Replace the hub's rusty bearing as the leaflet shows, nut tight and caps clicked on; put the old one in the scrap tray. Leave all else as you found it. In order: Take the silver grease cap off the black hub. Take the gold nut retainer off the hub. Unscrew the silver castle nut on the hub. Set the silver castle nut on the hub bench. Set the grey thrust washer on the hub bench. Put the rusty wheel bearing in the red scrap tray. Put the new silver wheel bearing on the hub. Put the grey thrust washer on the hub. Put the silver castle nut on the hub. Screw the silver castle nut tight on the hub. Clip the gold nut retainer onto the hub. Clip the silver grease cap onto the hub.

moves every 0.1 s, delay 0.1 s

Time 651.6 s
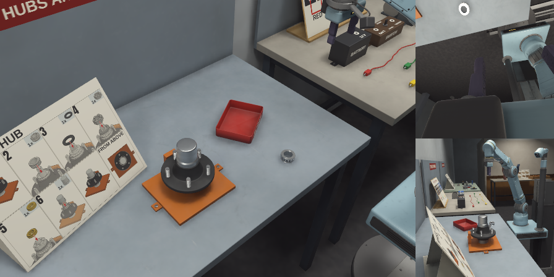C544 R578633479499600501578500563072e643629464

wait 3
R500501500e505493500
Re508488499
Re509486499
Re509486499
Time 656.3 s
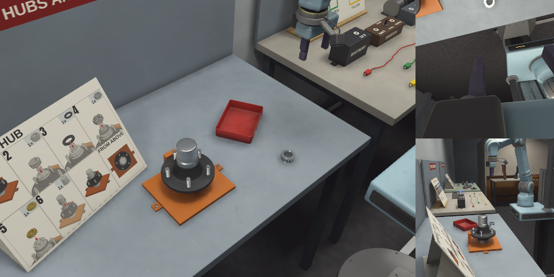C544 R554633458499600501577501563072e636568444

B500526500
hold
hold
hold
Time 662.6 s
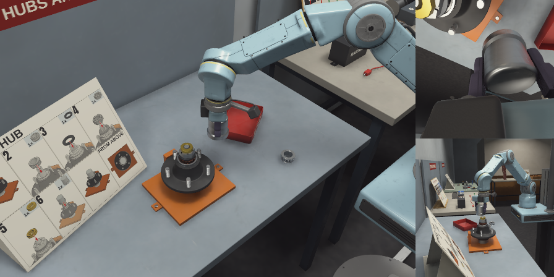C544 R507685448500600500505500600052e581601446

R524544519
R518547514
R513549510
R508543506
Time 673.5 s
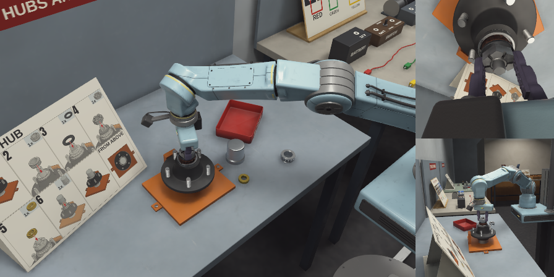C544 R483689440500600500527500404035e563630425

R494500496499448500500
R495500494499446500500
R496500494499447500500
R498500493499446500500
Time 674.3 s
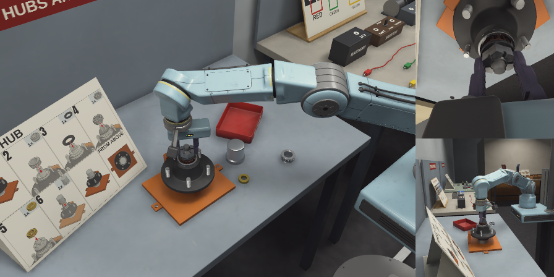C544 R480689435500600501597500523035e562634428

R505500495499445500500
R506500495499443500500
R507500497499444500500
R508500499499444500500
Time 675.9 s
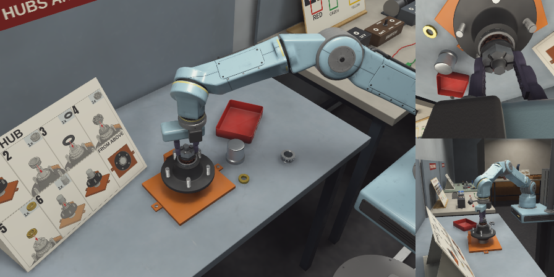C544 R489688438499600500405499469035e568620443

R498500503499474500500
hold
hold
R500500499500502500500
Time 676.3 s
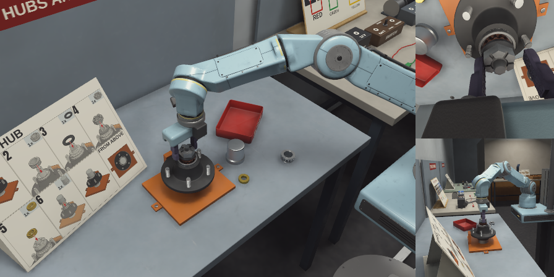C544 R488688439499600500425499434050e568622445

R504500499500515499500
R508500498500531499500
R507500495500542500500
R504499492500547500500
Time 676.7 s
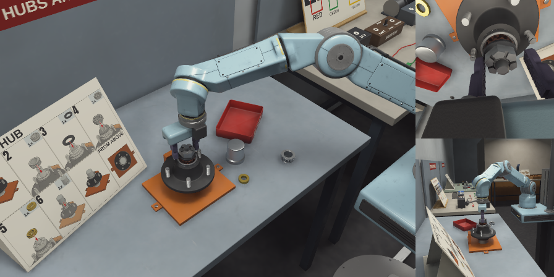C544 R490689439500600500412500453050e569620444

R502500490501548500500
R500500489501550500500
R497500489500551500500
R494500490500552499500
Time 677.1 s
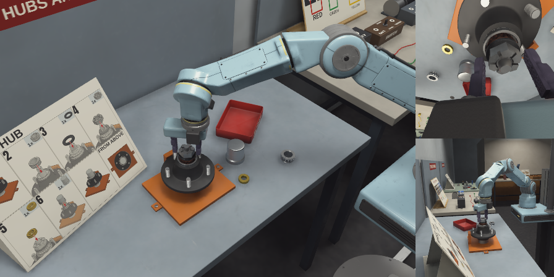C544 R491688435499600500403499524050e569617439

R493500491500553499500
R491500492501554500500
R490500494501555500500
R489501496500555499500
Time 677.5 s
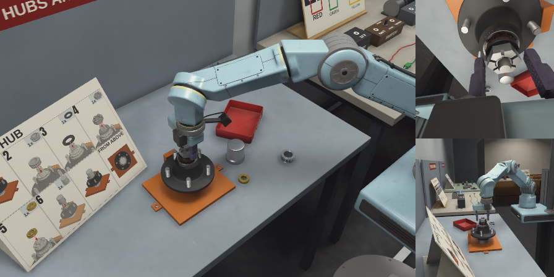C544 R488688431499600500450500587050e567620432

R488500500500556499500
R488501502500556500500
R489501504500555500500
R490500507500556499500
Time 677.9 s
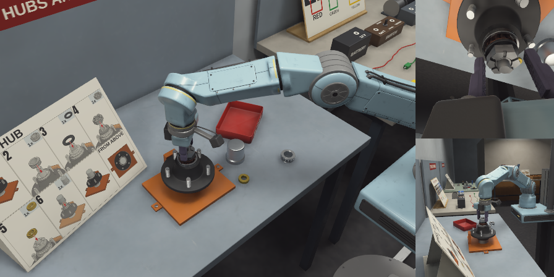C544 R483688430500600500531501595050e564628428

R491501509500556499500
R493501509501556500500
R496500510501555500500
R498500511500553499500
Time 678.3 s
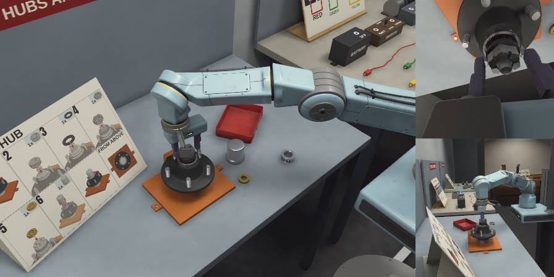C544 R479688434500600500592500540050e560638429

R500500512500551500500
R502501511500551500500
R505499510500551500500
R506501510500551499500
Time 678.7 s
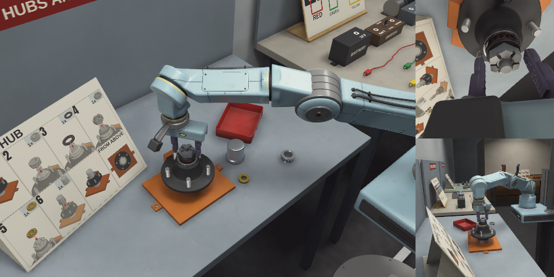C544 R479688438500600500593500463050e560639430

R507499508500550500500
R509499503501547500500
R510499497501542500500
R507500496500528500500
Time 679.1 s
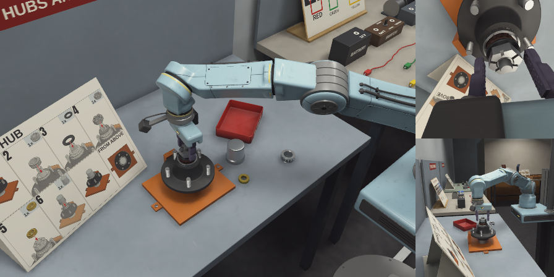C544 R482688442500600500543500410050e562632428

R503500498500512500500
hold
hold
R500500499499499500460
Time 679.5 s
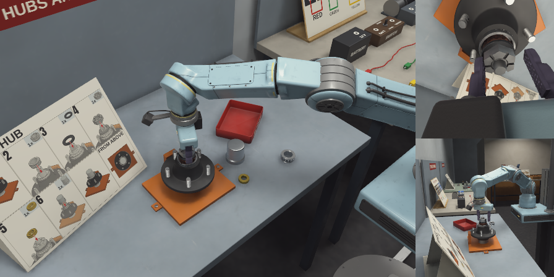C544 R484688441500600500518500402050e563629425

R500500499499500500460
R500500499500500500460
R500500500500500500460
R500500500
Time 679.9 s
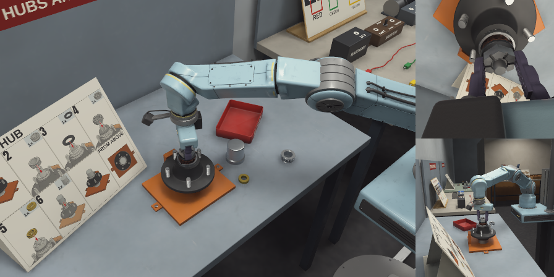C544 R484688441500600500519500402036e563629425

hold
R499500500500495500500
R497500499500480500500
R495500498500464500500
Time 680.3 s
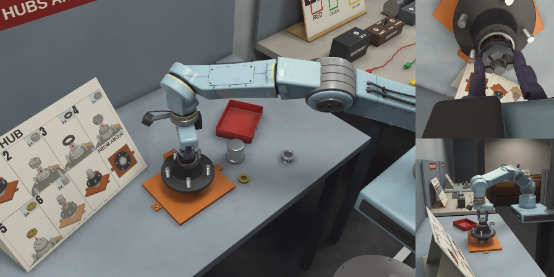C544 R484688440500600500521500402035e563629425

R494500497500454500500
R494500495499450500500
R495500494499447500500
R496500493499446501500
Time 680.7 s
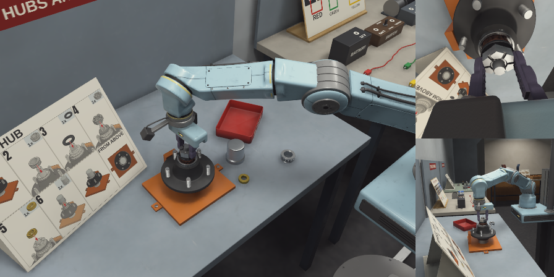C544 R481688439500600500575500434035e562633428

R498500492499447501500
R499500492499448500500
R501500492499447500500
R502500493499447500500
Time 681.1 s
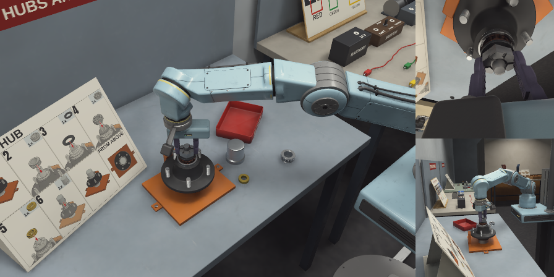C544 R480688436500600500600500509035e561634429

R504500493499446500500
R506499494499445500500
R507500496499444500500
R508500497499444500500
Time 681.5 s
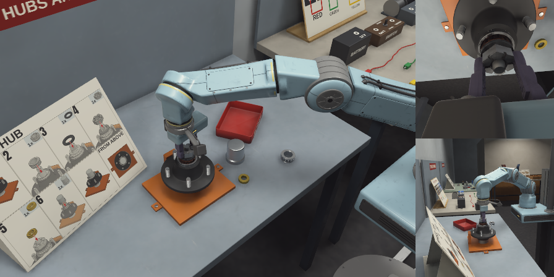C544 R482688433500600500562500578035e563630429

R508500499499444500500
R508500500499444500500
R508499502499444500500
R507499504499446500500
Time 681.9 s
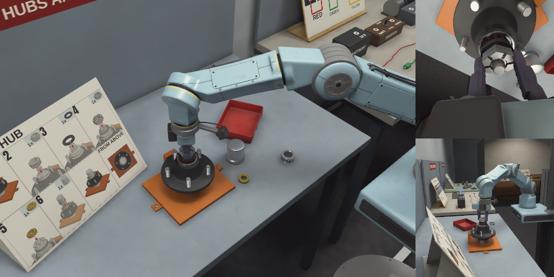C544 R485688432500600501483499599035e565623432

R507499505499446500500
R505499506498446500500
R504499507498447499500
R503499508499449500500
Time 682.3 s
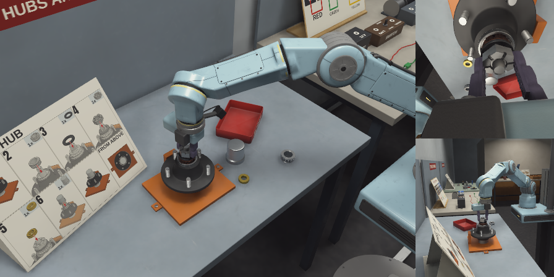C544 R488688434499600501416499555035e568619437

R501499508499450500500
R500499508499451500500
R498499507499452500500
R497499506499455500500
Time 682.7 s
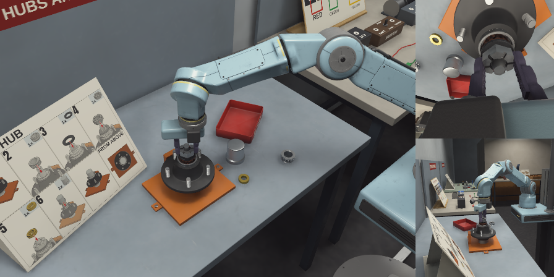C544 R489688437499600500402499483035e568620442

R497499505499462500515
R498499503499479500500
hold
R500501499500499499500
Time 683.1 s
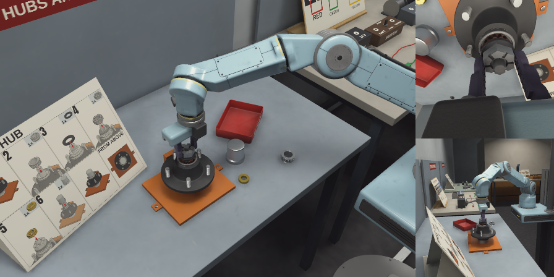C544 R488688439499600500424499435042e568622445

R501501499500504499500
R505501498500518500500
R508500497500534500500
R507499495500543500500
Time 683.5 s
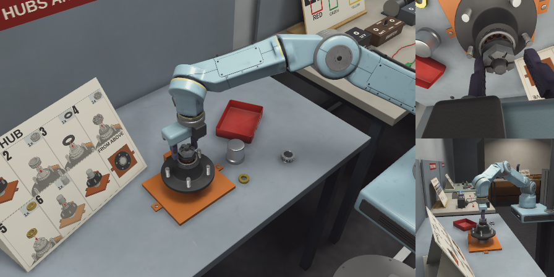C544 R489688439500600500418500443050e568621445

R504500491500547500500
R501501490500549500500
R499500490501550499500
R497500490501551499500
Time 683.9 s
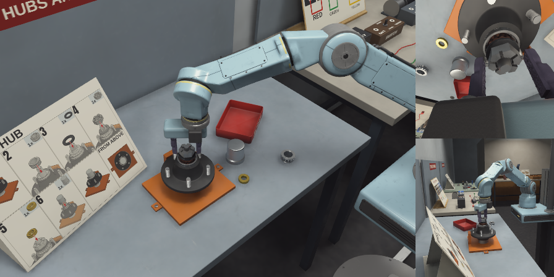C544 R491688436499600499400500509050e569617441

R495500490500552500500
R492499491500554500500
R490500493501555499500
R489501494501556499500
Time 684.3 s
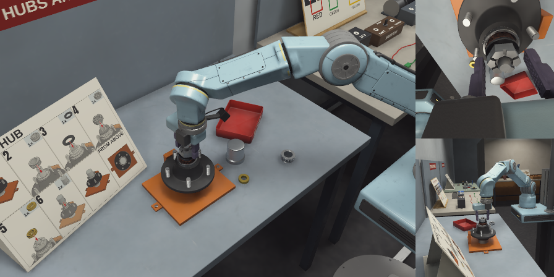C544 R489688432499600499436500577050e568619435

R489501497500555500500
R489500500500555500500
R488500502500556499500
R489501504501556499500
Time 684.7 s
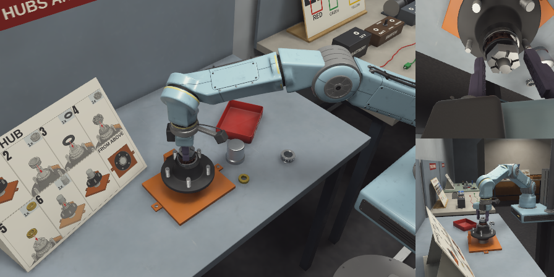C544 R484688430499600499515501599050e565626429

R490501507501555499500
R492500509500555500500
R494501510500555500500
R496500512500555500500
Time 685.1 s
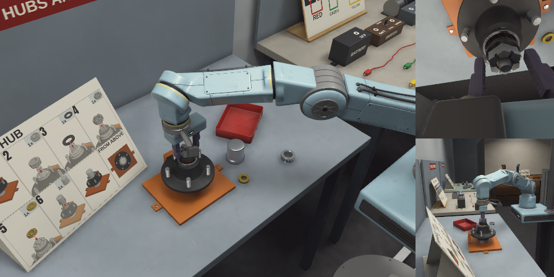C544 R479688433500600500584500555050e561636428

R498501511500552500500
R501500511500551500500
R503500510500550499500
R504500510500551499500
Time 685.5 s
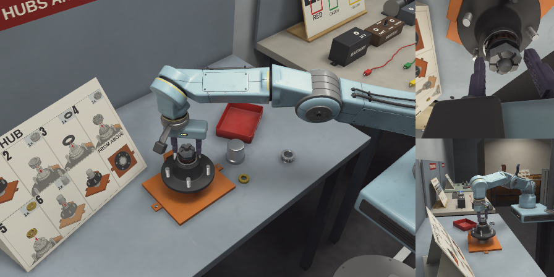C544 R479688437499600500598500478050e560639430

R506500509501551500500
R508499507501550500500
R509499502500546500500
R509500498500541500500
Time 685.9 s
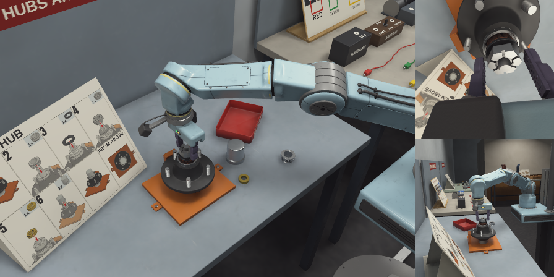C544 R481688441500600500555500417050e562633429

R506499497500525500500
R502500498500509500500
hold
hold
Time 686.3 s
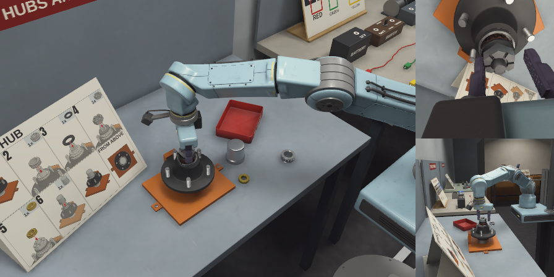C544 R484688441500600500519500402050e563629426

R501499500500500500460
R500500500500500500460
R500500500500499500460
R500500500500499500464
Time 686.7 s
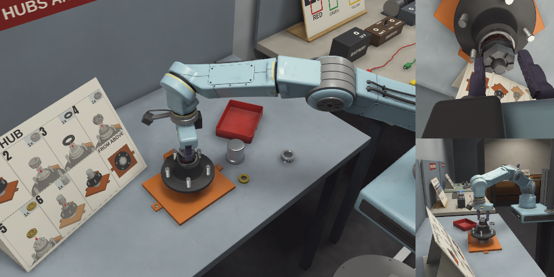C544 R484688441500600500518500402036e563628426

R500500500500500500500
hold
R500500500500498500500
R498500500500485500500
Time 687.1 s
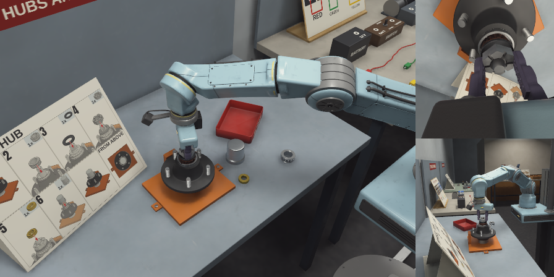C544 R484688441500600500519500402035e563628425

R496500499500469500500
R494500497500458500500
R494500496499452500500
R495500495499450500500
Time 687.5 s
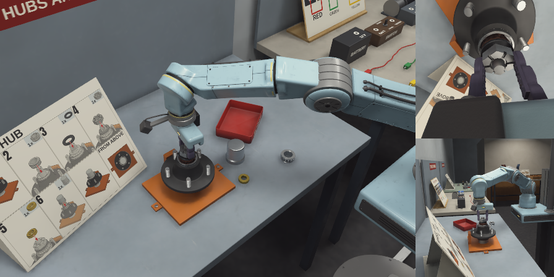C544 R482688440500600500556500417035e563631427

R496500494499449500500
R497500493499448500500
R499500493499448500500
R500500492499446500500
